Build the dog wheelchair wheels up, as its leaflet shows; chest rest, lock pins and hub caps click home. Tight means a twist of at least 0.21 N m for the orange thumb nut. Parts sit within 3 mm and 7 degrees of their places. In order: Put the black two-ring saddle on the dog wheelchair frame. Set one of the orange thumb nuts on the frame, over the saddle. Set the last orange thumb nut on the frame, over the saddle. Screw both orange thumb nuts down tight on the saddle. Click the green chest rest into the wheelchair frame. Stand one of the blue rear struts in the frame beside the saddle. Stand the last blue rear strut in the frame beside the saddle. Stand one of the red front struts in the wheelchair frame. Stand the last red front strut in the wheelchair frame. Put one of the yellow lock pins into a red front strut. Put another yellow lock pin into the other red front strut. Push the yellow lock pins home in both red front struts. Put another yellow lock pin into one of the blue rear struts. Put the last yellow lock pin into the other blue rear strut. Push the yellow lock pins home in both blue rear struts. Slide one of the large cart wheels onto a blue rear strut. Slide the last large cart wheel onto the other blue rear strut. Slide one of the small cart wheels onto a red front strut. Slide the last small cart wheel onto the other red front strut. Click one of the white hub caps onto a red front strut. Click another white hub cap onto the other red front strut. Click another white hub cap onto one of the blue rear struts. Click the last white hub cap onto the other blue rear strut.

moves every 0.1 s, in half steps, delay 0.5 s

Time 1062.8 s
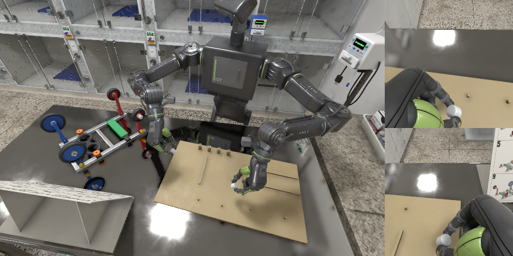C543 R479646383563577485455520413006t516532624i516560625m507545562r490543556l478542551e429629479 L534656342440577521485464592005t515467624i515438625m507456564r490458557l478459552e628617391

Lm500501502r500501502l501501502
R501498503 Lm500501503
Lr500501502l500501502
hold
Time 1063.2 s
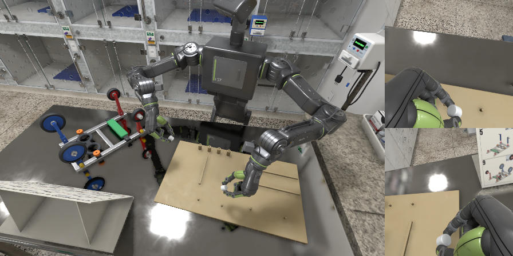C543 R478644389569571484455524414006t516532624i516560625m507545562r490543556l478542551e427630486 L529655340434571523490460591005t516467624i516439625m507455563r490457556l478458551e626618390

R502500501 L504500502
hold
hold
hold
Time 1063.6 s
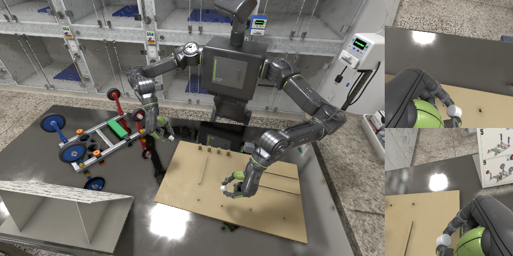C543 R478644389569571484456524414006t516532624i516560625m507545562r490543556l478542551e427630486 L529655340434571523489461591005t516468624i515438626m507456566r490458558l478460553e626618390

B501498498
B506490491
B512479481
R490502502499500497500 B517469472
L485498503 B522460464
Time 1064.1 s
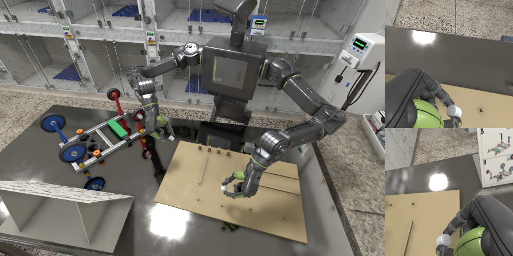C543 R478644389569571484456524414006t516532624i516560625m507545562r490543556l478542551e427630486 L530655340434571523489460591006t516468624i515438626m507456566r490458559l478460553e626618390

B525452457
B528447453
Rt501511497i502489496 B529445451
B529445450
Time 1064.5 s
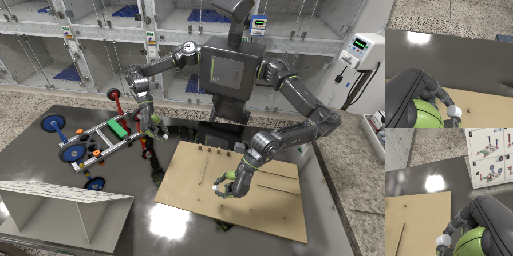C543 R460644393568570480450524417006t516532624i516560625m507545562r490543556l478542551e417630492 L508655341435571528496460592006t516468624i515438626m507456566r490458559l478460553e611618386

B527447451
B526450455
B523456461
B519465468
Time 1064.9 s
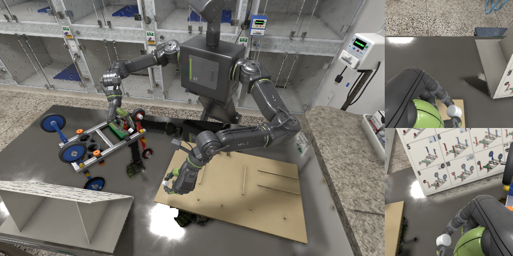C543 R419644407565570470439524425006t516532624i516560625m507545562r490543556l478542551e393630510 L459655348440571537509460591006t516468624i515438626m507456566r490458559l478460553e570618377

R507496499 B514474476
B509485486
hold
hold
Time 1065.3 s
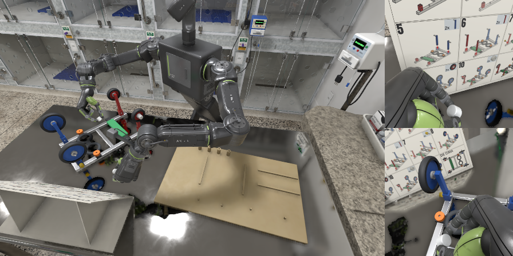C543 R384644425560570461429524433006t516531624i516559625m507545562r490543556l478542551e371630531 L416655361446571544521461590006t516468624i515438626m507456566r490458559l478460553e529618375

hold
hold
hold
hold
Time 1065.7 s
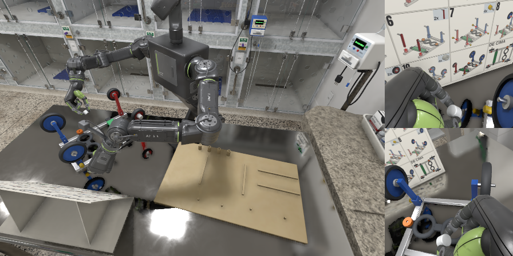C543 R375644430559570459427524436006t516531624i516559625m507545562r490543556l478542551e365630539 L405655366447571546524461589006t516468624i515438626m507456566r490458559l478460553e515618376

hold
hold
hold
hold
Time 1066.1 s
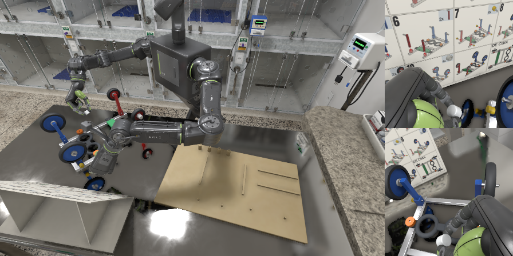C543 R376644430559570459427524436006t516531624i516559625m507545562r490543556l478542551e365630538 L406655365447571546524460589006t516468624i515438626m507456566r490458559l478460553e515618376

R494484504496502494500 L497496501504502506500
R481468506492504485500 L494494499510502512500
R458458508488508476500 L488492496517502520500
R434458511482512469500 L484490496523504530500
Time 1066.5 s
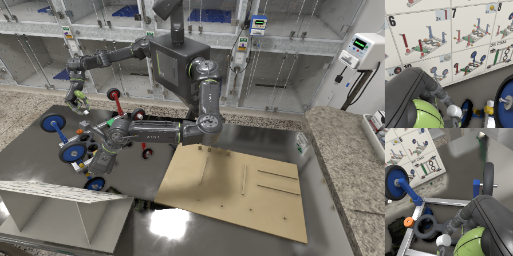C543 R376644430559570459427524436006t516531624i516559625m507545562r490543556l478542551e365630538 L406655365447571546524461589006t516468624i515438626m507456566r490458559l478460553e515618376

R410478513481512463500 L479492496527506536500i501506498m500500501
R394504514480512460500 L478492495527506536500
R392528510478514460500 L474492498527506536500
R397544504478514460500 L473494500528506537500t500496499i501505499
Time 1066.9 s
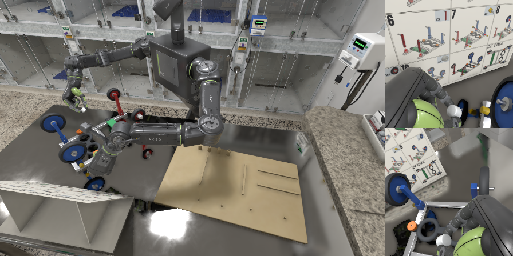C543 R372638430564561454428528437006t516531624i516559625m507545562r490543556l478542551e365629540 L404654365442563552529456585006t516468624i515438626m507456566r490458559l478460553e516621376

R414556492480514460500 L476496503527506536500t500495499
R435560483482514464500 L480498503524506532500t500493499i501507498m500500499
R463550479487510473500 L485498503519504525500t500496499i501505498
R487532482491508482500 L490498506512502515500
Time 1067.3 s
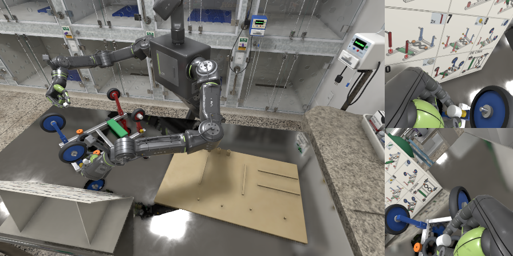C543 R350637432573532440432540439006t516531624i516559625m507545562r490543556l478542551e367634541 L398651364432534565545450574005t515468624i515438625m507456567r490458559l478460553e515630378

R498514490 L497498505507500508500i500504499m499500500
R502502496498502499500 Lt500495499
Lm500500501
R504498502
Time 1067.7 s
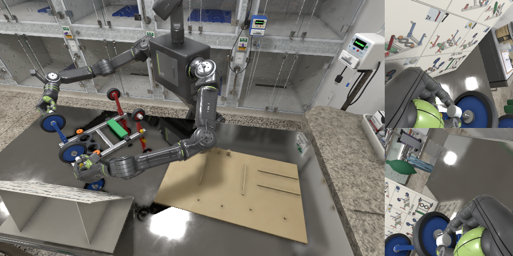C543 R334648428572504431438549438006t515531624i516559625m507545562r490543556l478542551e370643531 L393650365430505571560450562005t515468625i516439625m507456566r490458559l478460553e510640383

hold
R502498501
R503498499 L501498503
R505498498 L500498504
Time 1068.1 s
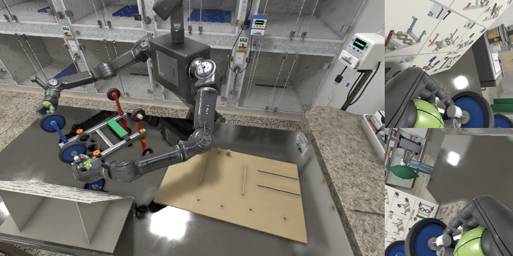C543 R334650427571500429439550439006t515531624i516559625m507545562r490543556l478542551e371644529 L393650365430500571562450561006t515468624i515438625m506456566r490458559l478460553e509642384

R506498496498502499500 L498498508501500503500
R508500493 L497500510503502504500
R508500493501502498500 L497500510
R508500493501504498500 L496502507502500501500
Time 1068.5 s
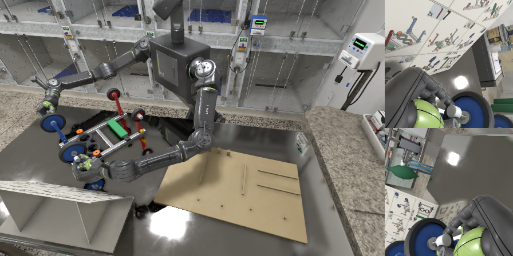C543 R334650427571500429439550439006t515531624i516559625m507545562r490543556l478542551e371645529 L392650365430500571562450561006t515468624i515438625m507456567r490458559l478460553e509642384

R509500496 L496500507
R510500494 L495498509501500503500
R508498493 L495498509
R510498494 L496500507500500500500
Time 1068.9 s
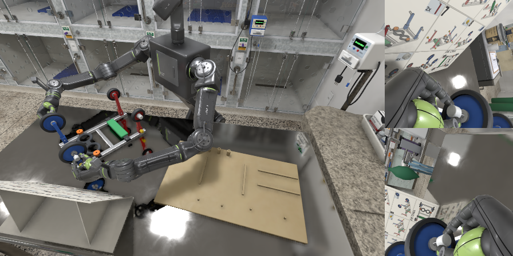C543 R335651425569499428438550440006t515531624i516559625m507545562r490543556l478542551e371645529 L391651367431498572563450560006t515468624i515438625m507456567r490458559l478460553e508643384

R510496494 L496498507
R510498494 L495496509
R510496494 L495496511498500499500
R510496494501500503500 L495496511
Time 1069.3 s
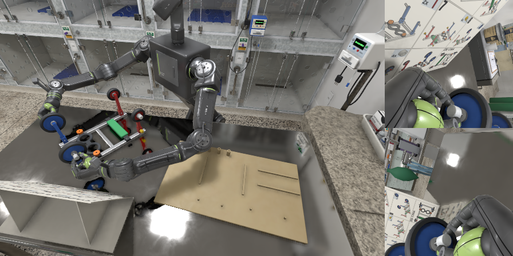C543 R336651423569499427438550440006t515531624i516559625m507545562r490543556l478542551e372646529 L390651368431497572563450559006t515468624i515438625m507456567r490458559l478460553e508644385

R508494493 L495494509498498499500t502496499i501505499r500500501e498490495
R507494495501500503500 L498494508
R509494496 L499494506499500497500
R508496497502500501500
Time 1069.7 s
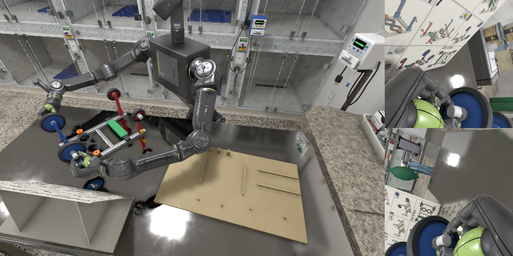C543 R338651422569499428438550440006t515531624i516559625m507545562r490543556l478542551e372646529 L389651370431498572563450560004t515467624i515439625m507456567r490458559l478460553e507644385

L501496503
Lt500494498i500506498
Lt500496499i500505499
hold
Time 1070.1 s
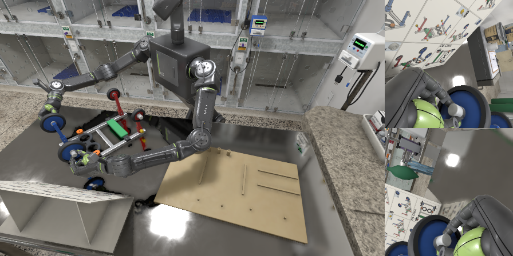C543 R339651420569501427437550440006t516531624i516559625m507545562r490543556l478542551e372646529 L387650372430499571562450560004t516467624i516439625m507456567r490458560l478460554e507642384

Rt503514496i502488495m500500501 Lt501494499i501506498
R503496499t503521493i503480492 L501496503t502490497i502510496m500500499r499500499
R504496497t503523492i504479491 L498496504t502486496i502513495m500499498r499499498l500499499
R506496496i504479491 L497494505t502489497i502511497m500500497r500499497l500499498
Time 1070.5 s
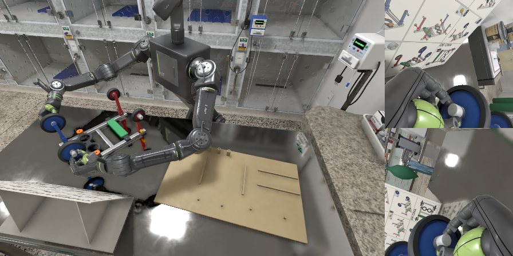C543 R339651420569501427437550441006t516531624i516559625m507545562r490543556l478542551e372646529 L387650372430500572562450560004t515467624i515439625m507456567r490458560l478460554e507642384

R509496496t503523492i501478491 L496494507t502487496i502513496m500499498
R510494494t508522492i495478489 L495494509t503485495i503515495m500500498
R510494494t512521492m500500499 L493494510t503483494i503518493
R513496493t515520492 L492494512t503480493i503520492
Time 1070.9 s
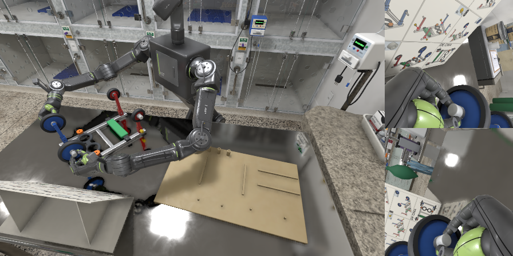C543 R339651420569501427437550441004t515533624i523558625m507545563r490543556l478542551e371646528 L387650372430500572562450560003t515466624i516440625m507455565r490458558l478459553e507642384

R515498492i501479491 L491492513t504478492i504522491r500499499l500499499
Ri502480491
Rt508524491i504481492 Lt504479492
hold
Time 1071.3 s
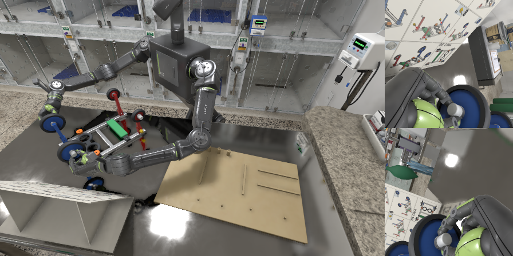C543 R340650420568501427436550441004t511533624i518558625m507545563r490543556l478542551e371646528 L387650372430500571562450561002t515465624i516440625m507455563r490457557l478459552e507642384

Rt504524491 L496492512
R513494493i500479490
Lt506480492i500523490
Rt502523492i498478490
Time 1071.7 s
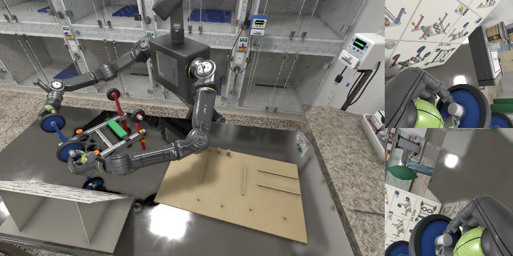C543 R340651419568501427436550441005t519532624i518558625m507545562r490543556l478542551e372646529 L386650372430500571561449561001t514464624i520440625m507455563r490457556l478458551e506642384

Ri495477489
Rt503524491i498478490 Lt508480492i501522490
Ri502480491
hold
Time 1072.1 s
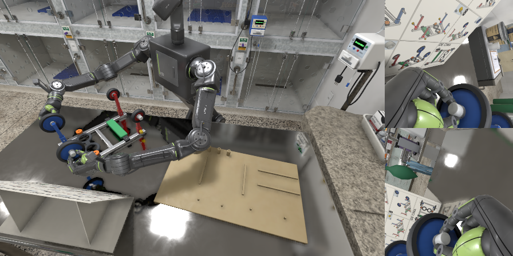C543 R340651419568502427437550441005t521531624i525557625m507545562r490543556l478542551e372646529 L386650372430500571561449561001t514464623i520441625m507455563r490457556l478458551e506642384

Li504521492
Ri499478490
R510494494
Li501523490
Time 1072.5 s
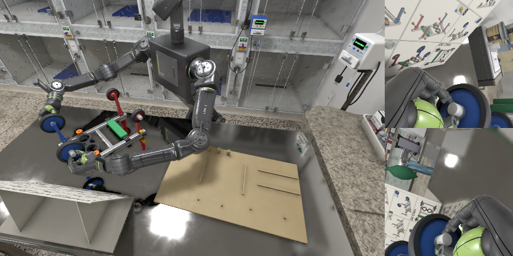C543 R340651419568501427436550441005t518532624i518558625m507545562r490543556l478542551e372646528 L386651372430500571561450561001t514464623i516441625m507455563r490457556l478458551e506642384

hold
Ri501479491
hold
hold
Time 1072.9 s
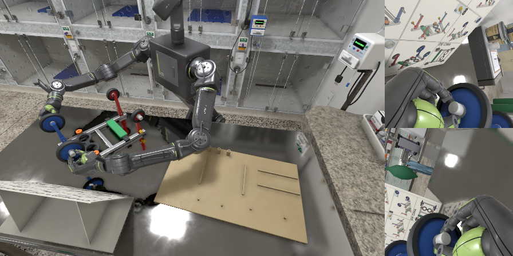C543 R340651419568501427436550441005t519532624i519558625m507545562r490543556l478542551e372646528 L386651372430500571561449561001t517464623i519440625m507455563r490457556l478458551e506642384

R507496499t504521493i503482493 L499494506499500502500t506482493i503520492
R503496504t501510497i501492497 L502496501t503492497i501509497
R501496503t499499500i500501500 L502496501500500500500t500501500i500499500
Rt499497500i500502500 L502494501t500502500i500498500
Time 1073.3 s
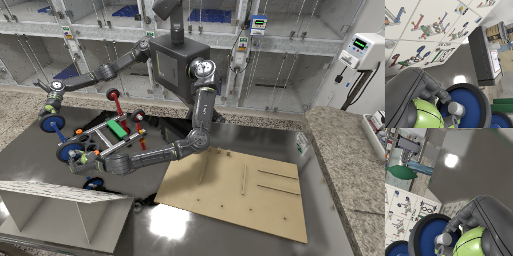C543 R340651419568501427436550441005t519532624i516558625m507545562r490543556l478542551e372646528 L386651372430500571561450561001t516464623i516440625m507455563r490457556l478458551e506642384

R499496506t500496500i500504500 L505494498t500504500i500496500
R495494509t499488500i500513500m500500502r500498502l500499501e495490502 L508494493t500515501i500488500m500501503r500501502l500501501
R487490516t498489500i500513500m500499507r500498506l501498505 L515490488t499515501i499486500m500501506r500502506l501503503
R482484522t497493500i499509500m499500507r500500505l500499504 L523486480i499492500m499500507r500501504l501502506
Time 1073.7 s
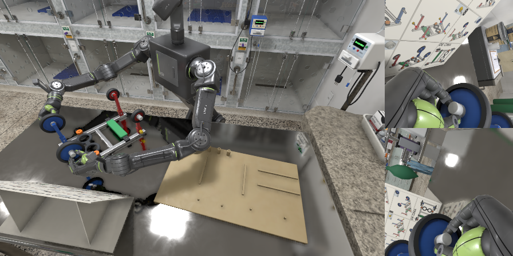C543 R340651419569501428437550441006t519531624i516560625m507545562r490543556l478542551e372646528 L386651372430500571561450561002t516465623i516439625m507455563r490457556l478458551e506642384

R476470530m499500506r500500503l500499502 L532470473m499500506r500502506l501501504
R468452536m500499505r500500502l501498503 L537454467i500501500m500500505r500501505
R468436537t499500500m500499504r500500502 L538438465i500501500r500502503l500500502
R471430535r500500502 L536432469m500500502r500500502
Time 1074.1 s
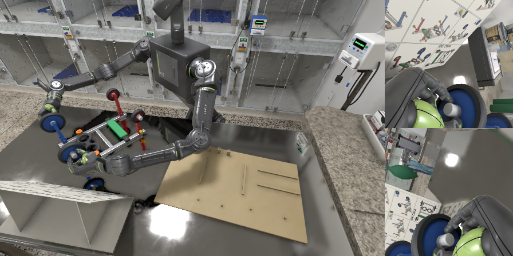C543 R338649422569501428437550441024t517520624i516573625m507544567r490541560l478540554e371645529 L388649370430500571561450561023t515479624i516425626m507457567r490458560l478460553e507642383

R480442526r500500502l500500501 L527442478l500500502
R488460519m500500501r500500502l500501501 L517460488m500500501l500500502
R495478509 L508478493
Rr500499501l500501501
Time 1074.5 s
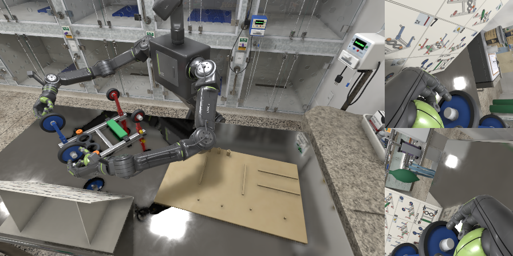C543 R330639429569501427437550441025t515519624i515575625m506544573r490541563l479538558e368640532 L396639362429500571561450561025t515481624i515425625m506457573r490460565l478460557e512637381

Rr500499501 Ll501501501
hold
hold
hold
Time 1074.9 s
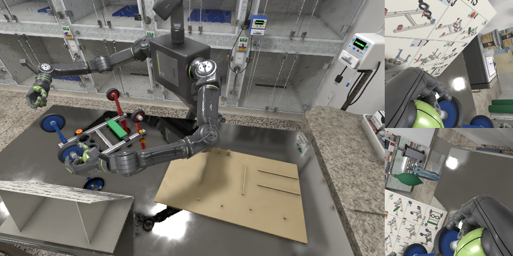C543 R328632432569501427437550441025t515519624i515575625m506544574r490541565l479539559e366635533 L399632360430500571561450561025t515481624i515425625m506457574r490460566l478460559e514633379

hold
R504496500
hold
hold
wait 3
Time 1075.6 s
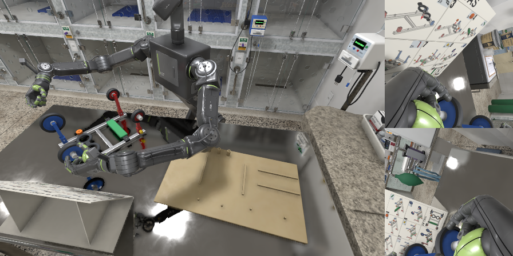C543 R328632432569501427437550441025t515519624i515575625m506544574r490540566l479539559e366635532 L398632360430500571561450561025t515481624i515425625m506457574r490460566l479461560e513633379

hold
hold
hold
hold
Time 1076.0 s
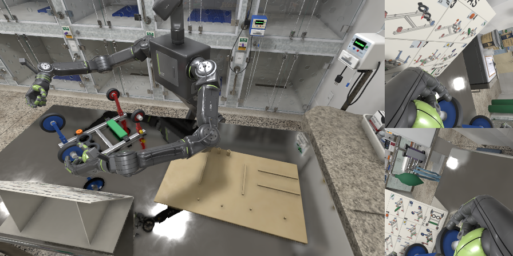C543 R328632432569501427437550441025t515519624i515575625m506544574r490540566l479539559e366635532 L398632360430500571561450561025t515481624i515425625m506457574r490460566l479461560e513633379

hold
hold
hold
hold
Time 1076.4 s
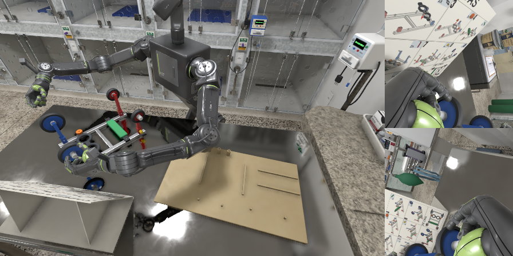C543 R328632432569501427437550441025t515519624i515575625m506544574r490540566l479539559e366635533 L398632360430500571561450561025t515481624i515425625m506457574r490460566l479461560e513633379

done
